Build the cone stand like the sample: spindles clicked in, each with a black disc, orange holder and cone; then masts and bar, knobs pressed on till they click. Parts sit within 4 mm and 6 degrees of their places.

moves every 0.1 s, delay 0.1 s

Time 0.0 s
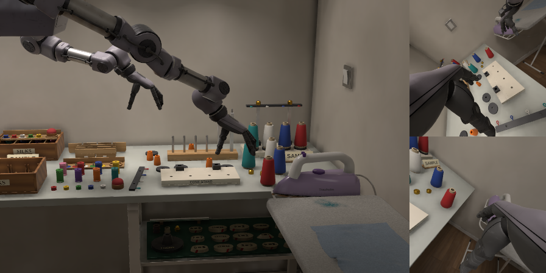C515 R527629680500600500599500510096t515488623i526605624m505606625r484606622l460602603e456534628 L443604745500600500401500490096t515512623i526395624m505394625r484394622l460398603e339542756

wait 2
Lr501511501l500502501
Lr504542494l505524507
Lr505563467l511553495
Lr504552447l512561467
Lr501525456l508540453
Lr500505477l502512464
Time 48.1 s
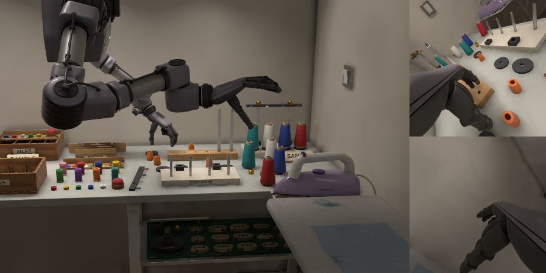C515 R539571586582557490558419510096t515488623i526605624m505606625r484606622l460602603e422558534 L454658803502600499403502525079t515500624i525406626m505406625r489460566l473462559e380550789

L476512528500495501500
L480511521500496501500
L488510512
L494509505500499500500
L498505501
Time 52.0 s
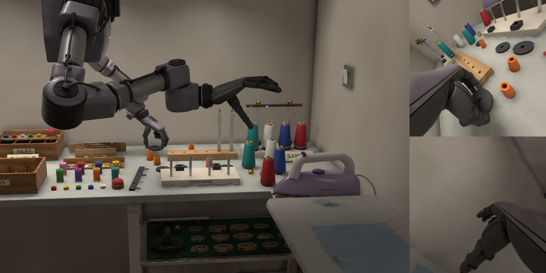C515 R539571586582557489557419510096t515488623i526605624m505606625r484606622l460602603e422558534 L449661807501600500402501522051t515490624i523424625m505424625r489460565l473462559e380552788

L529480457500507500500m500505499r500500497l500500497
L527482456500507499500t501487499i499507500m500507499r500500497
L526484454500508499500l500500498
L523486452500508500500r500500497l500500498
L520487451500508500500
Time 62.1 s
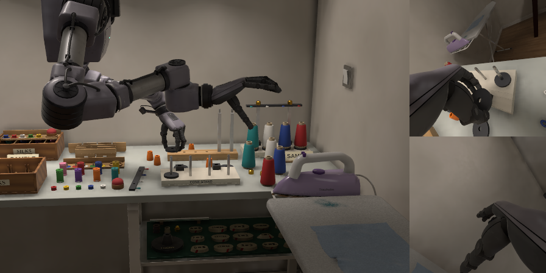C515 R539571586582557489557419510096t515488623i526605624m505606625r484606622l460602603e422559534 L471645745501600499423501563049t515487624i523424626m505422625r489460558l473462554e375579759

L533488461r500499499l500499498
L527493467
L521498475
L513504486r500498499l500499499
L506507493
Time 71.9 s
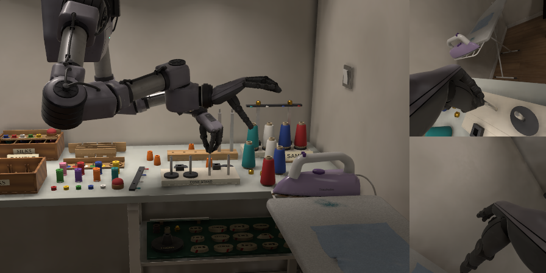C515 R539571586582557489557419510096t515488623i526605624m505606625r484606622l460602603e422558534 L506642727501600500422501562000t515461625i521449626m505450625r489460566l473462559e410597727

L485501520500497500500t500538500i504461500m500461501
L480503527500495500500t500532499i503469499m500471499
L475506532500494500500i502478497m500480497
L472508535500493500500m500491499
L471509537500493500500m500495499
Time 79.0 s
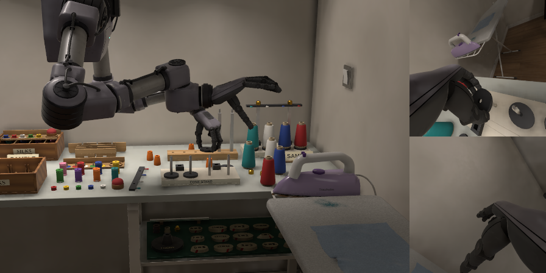C515 R539571586582557489557419510096t515488623i526605624m505606625r484606622l460602603e422559534 L505641729501600499422501562048t515488625i523425625m505425625r488459557l473461553e409597728

L501505499
L500502500t502487499r500499499l500499499
hold
hold
hold
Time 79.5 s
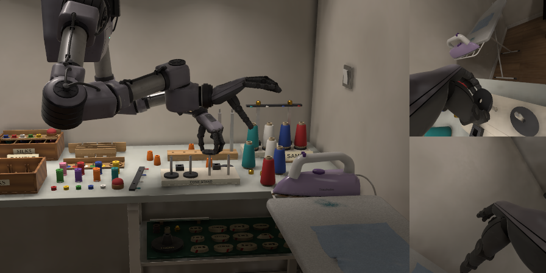C515 R539571586582557489558419510096t515488623i526605624m505606625r484606622l460602603e422558534 L506642727501600499422501562048t516488625i523425625m505425625r488457556l472460551e411597726

L500502500
L500504500
L500506500
L501508500
L501514500
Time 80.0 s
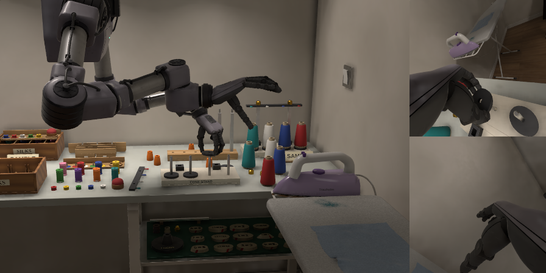C515 R539571586582557489558419510096t515488623i526605624m505606625r484606622l460602603e422558534 L506644727501600499422501562048t516488625i523425625m505425625r488457556l472460551e411597726

L500520500
L499528500
L500533500
L500531500
L500524500
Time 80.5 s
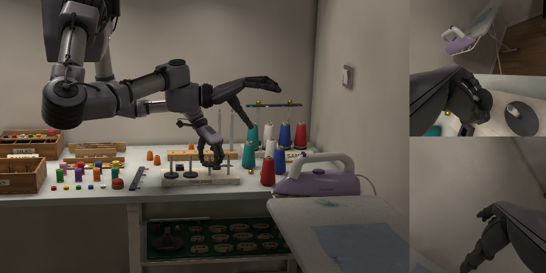C515 R539571586582557489558419510096t515488623i526605624m505606625r484606622l460602603e422558534 L506658727500600499422501562048t516488625i523425625m505425625r488457556l472460551e413597725

L500517500t500487499
L500511500
L499505500
hold
L500501500
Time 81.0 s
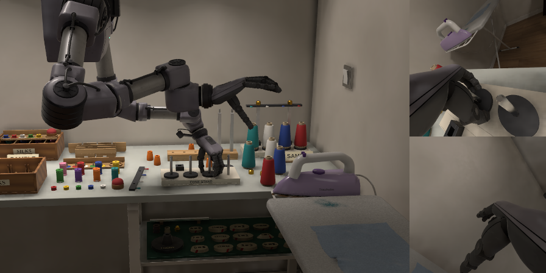C515 R539571586582557489557419510096t515488623i526605624m505606625r484606622l460602603e422558534 L506665727501600499422501562048t515488625i523425625m505425625r488457556l472460551e413597725

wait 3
L500500500t500493500i500503500m500503500
L500499500t501500500i500501500m500501500
Lt500501500i500499500m500499500
L500498500
L500491501t500501500i500499500m500499500
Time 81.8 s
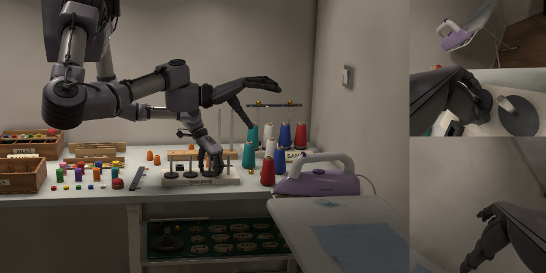C515 R539571586582557489558419510096t515488623i526605624m505606625r484606622l460602603e422558534 L507665727501600499422501562051t515491625i523424626m505424625r488457556l472460551e414597724

L500482501i500498500m500498500
L500472502t500505500i501494500m500494500
L502465505t500507500i501489500m500489500r500502505l500501504
L505458511500498500500t500509500i501488500m500487500r500501505l501503505
L509457519500497500500t500509500i501488500m500488500r500501505l501502506
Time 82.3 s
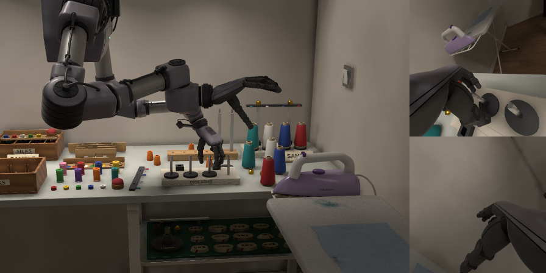C515 R539571586582557489558419510096t515488623i526605624m505606625r484606622l460602603e422558534 L507651729501600499422501562065t515496625i524415626m505416625r488459558l472460552e412597728

L514466531500495500500t500505500r500501506l500501505
L518481541500493500500t500501500l500500504
L520499545500492500500t500498500r500501504
L520513545500492500500
L519523543500492500500
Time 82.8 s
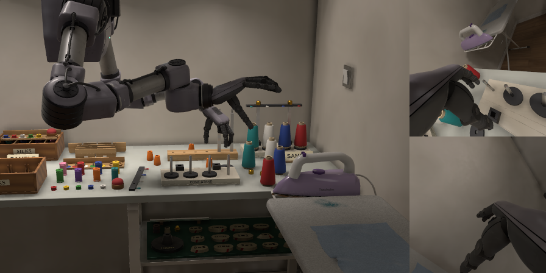C515 R539571586582557490557419510096t515488623i526605624m505606625r484606622l460602603e422558534 L515640745501600500416501554080t515501625i525406626m505406625r489460565l473462559e417594742

L517528540500492500500
L515533534500494499500
L512536527501495499500
L507534517
L504530508501498500500
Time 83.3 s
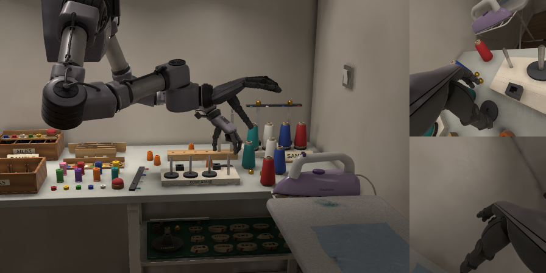C515 R539571586582557489557419510096t515488623i526605624m505606625r484606622l460602603e422558534 L524657766501600499409501542079t515500625i525406626m505406625r489460566l473462559e432588749

L501522503
L500515500
L500507500
hold
hold
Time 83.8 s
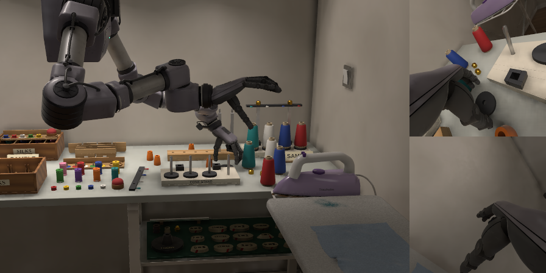C515 R539571586582557489558419510096t515488623i526605624m505606625r484606622l460602603e422558534 L525665768501600500409501541079t515500625i525406626m505406625r489460566l473462559e436587748

hold
hold
hold
L500506500
L500511500
L500513500
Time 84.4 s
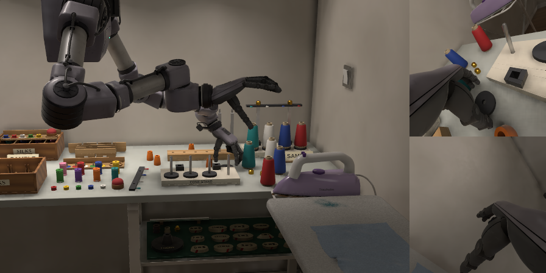C515 R539571586582557489558419510096t515488623i526605624m505606625r484606622l460602603e422558534 L525667768501600500409501541079t515500625i525406626m505406625r489460566l473462559e436587748

L500513500
L500509500
L500505500
L500502500
Li500499500
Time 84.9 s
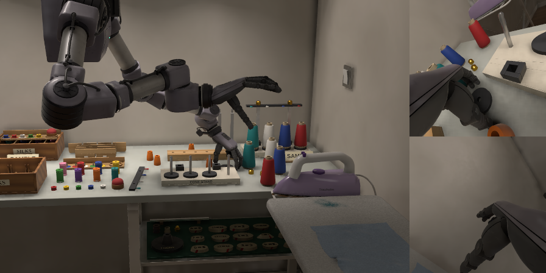C515 R539571586582557489557419510096t515488623i526605624m505606625r484606622l460602603e422558534 L525672768501600500409501541079t515501625i525406626m505406625r489460566l473462559e440586747

Lt500495500i500502500m500503500r500500499l500500499
L500501500499500500500t500491501i500504500m500505500r500500497l500500497
Lt500488501i500505501m500506500
Li500504500m500503500r500500497
Lt499502499i500499499m500501500r500500503l500500503
Lt500500499i500500499m500503500l500500503
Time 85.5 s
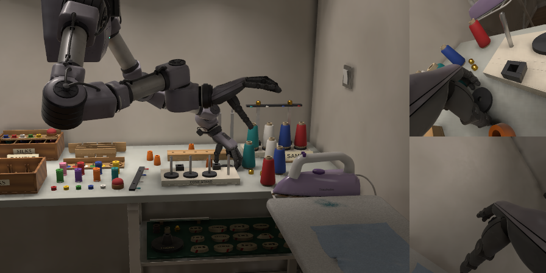C515 R539571586582557489558419510096t515488623i526605624m505606625r484606622l460602603e422558534 L525672768500600499409501541069t515496625i524411626m505412625r489460562l473462556e441586747

L501502498500500499500t500499499i500503499m500505500
L499501499t500496500i499505500m500505500
Lt500494500i499506500m500505500
Lt500494500i499506500m500505500
Lt500494500i499505500m500505500
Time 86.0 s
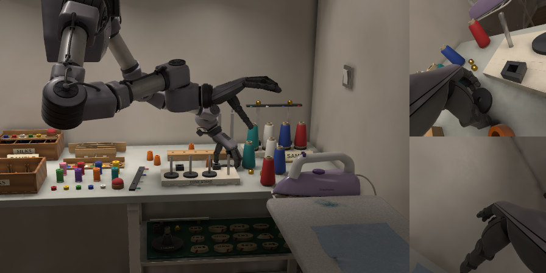C515 R539571586582557489558419510096t515488623i526605624m505606625r484606622l460602603e422558534 L525672768501600500409501541063t515495624i524416625m505418625r489460566l473462559e440586747

Lt500494500i499505500m500505500
Lt500494500i500505500m500505500
Lt500494500i500505500m500505500
Lt500494500i500505500m500505500
Lt500494500i500505500m500505500
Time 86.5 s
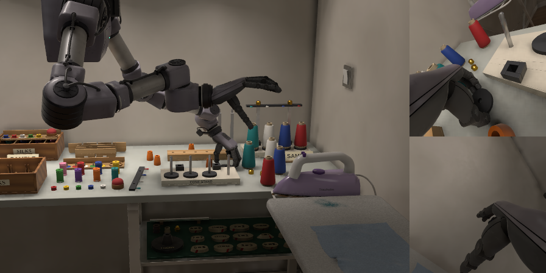C515 R539571586582557489557419510096t515488623i526605624m505606625r484606622l460602603e422558534 L525672768501600500409501541052t515492624i523424625m505425625r489460566l473462559e440586747

Lt500499500i500505500m500499500
Lt501495500i500501500m500501499
Lt501490500i500501500m500503499r500500498l500500499
L499497500t501485499i500504499m500506498r500500497l500500497
L499491499
L500483498i499507499m500507499r500500497
L500475497500501500500r500500497l500500498
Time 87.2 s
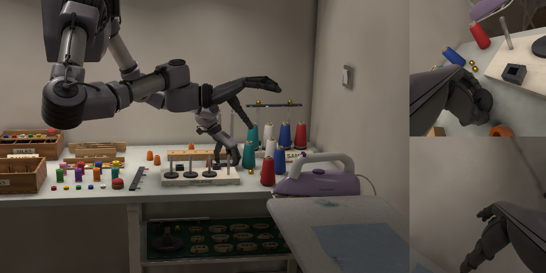C515 R539571586582557489558419510096t515488623i526605624m505606625r484606622l460602603e422558534 L525669767501600499409501541049t515489624i523425625m505425625r489460564l473462557e439586747

L500466492500502500500l500500498
L500460486500503500500r500500497l500500498
L500461476500504500500m500507498l500500498
L500465467499506500500r500499497l500499498
L501472459499508500500
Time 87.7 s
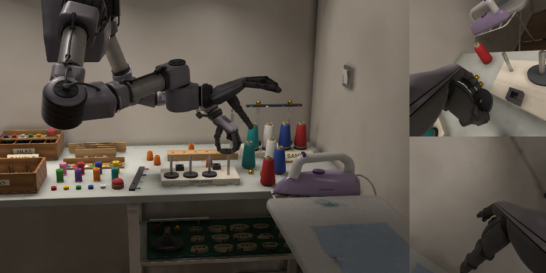C515 R539571586582557489558419510096t515488623i526605624m505606625r484606622l460602603e422558534 L525648757502600500412502547049t515489624i523425625m505426625r489460559l473462554e428591745

L501479455500509501500
L501485453500509501500r500499498l500499498
L501490455499509500500
L500495462499508500500
L500499470500506500500
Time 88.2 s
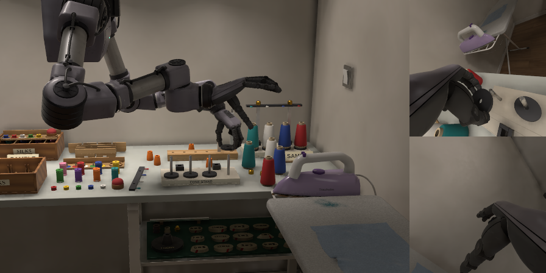C515 R539571586582557489557419510096t515488623i526605624m505606625r484606622l460602603e422559534 L525641734501600499421501561049t515489624i523425625m505426625r488458556l472461551e429594730

L501504483500503500500
L500507493
L500505499499501500500
hold
L500500500500500500500
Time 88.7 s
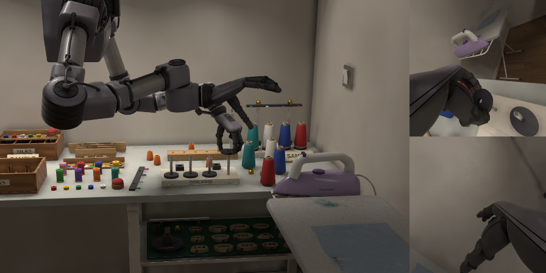C515 R539571586582557489558419510096t515488623i526605624m505606625r484606622l460602603e422558534 L525643729501600499423502563049t515489624i523425625m505426625r488458556l472461551e429595726

L500500500
hold
hold
L501502501
L502504501
L501506500
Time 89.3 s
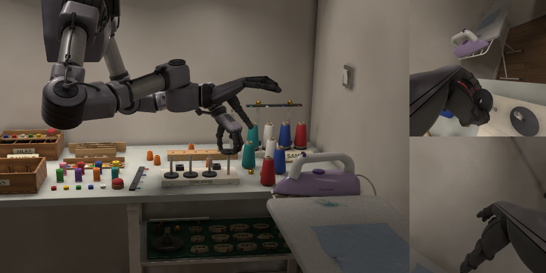C515 R539571586582557489558419510096t515488623i526605624m505606625r484606622l460602603e422558534 L525643729501600499423502563049t515489624i523425625m505426625r488458556l472461551e430594727

L501507500
L500514500
L500520500
L500529500
L500533500
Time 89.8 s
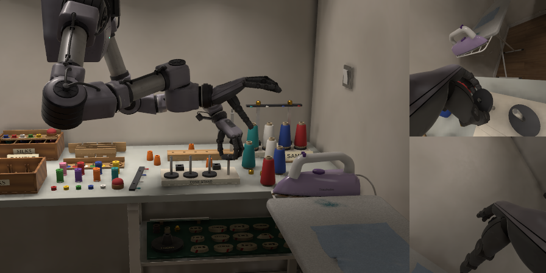C515 R539571586582557489558419510096t515488623i526605624m505606625r484606622l460602603e422558534 L525651729501600499423502563049t515489624i523425625m505426625r488458556l472461551e431594726

L500529500
L499525500
L500518500
L500511500
L500505500
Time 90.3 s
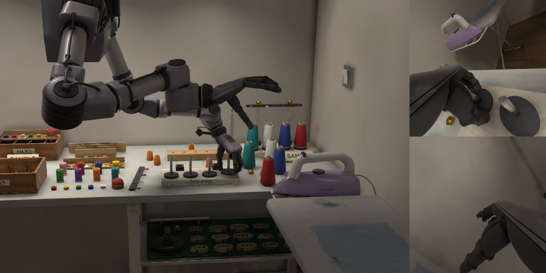C515 R539571586582557489557419510096t515488623i526605624m505606625r484606622l460602603e422558534 L525664729501600499423502563049t515489624i523425625m505426625r488458556l472461551e433593726

hold
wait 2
Lt499487499i500506499r500499500l500499500
hold
hold
L500500500t500493500i500503500m500503499
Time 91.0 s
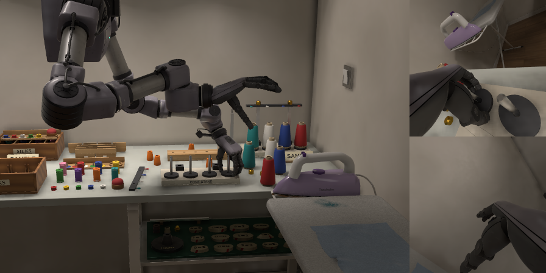C515 R539571586582557489558419510096t515488623i526605624m505606625r484606622l460602603e422558534 L525665729501600499423501563049t514490624i523425625m505426625r488457556l472460551e434593726

Lt501500500i500499500m500501500r500501500l500501500
L500499500t501501500m500499500
L500497501i500499500
L500492500t500501500i500499500m500499500
L500484500i500499500m500499500
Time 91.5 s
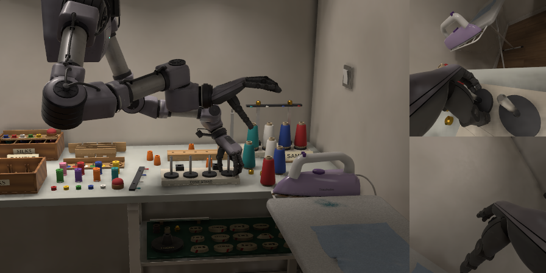C515 R539571586582557489558419510096t515488623i526605624m505606625r484606622l460602603e422558534 L525664729501600499423502563052t515491624i523424625m505424626r488458556l472461551e434593726

L500474500t500505500i500495500m500495500
L500467500t500507500i501489500m500488500r500501505l500501504
L500464500t500505500
L500466500t500501500r500500507l500500506
L500473501t500498500r500501506l500501505
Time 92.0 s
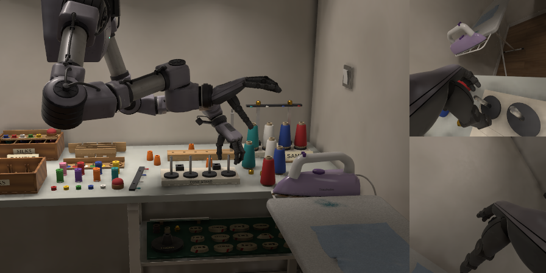C515 R539571586582557489558419510096t515488623i526605624m505606625r484606622l460602603e422558534 L525650729501600499423502563068t515497624i524414626m505414626r488459560l473461554e430594726

L500482501t500497500
L500491500
Ll500500501
hold
hold
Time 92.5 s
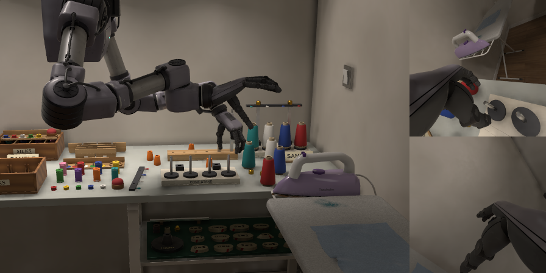C515 R539571586582557489558419510096t515488623i526605624m505606625r484606622l460602603e422558534 L525642729501600499423502563067t515495624i524412626m505412626r489460566l473462559e430594727

L494498505t500496500i500503500m500504500
L487497510t500492500i499506500m500507500
L478500517t500494500i499510500
L472502521t500495500i500505500m500505500
L465504527t500496500i500505500m500505500
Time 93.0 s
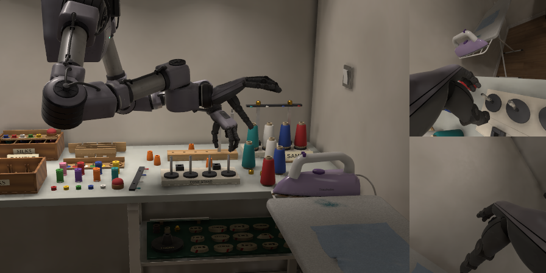C515 R539571586582557490558419510096t515488623i526605624m505606625r484606622l460602603e422558534 L517641736501600499422502563053t515488624i523421626m505419626r489460566l473462559e421595734

L462506530t500496500
L460507532t500498500m500502500
L459507532500500501500t500493500i500504500m500504499r500500498l500500498
L459508533t500499500i500500499m500500499r500500501l500501500
L459508532i500499500r500500501
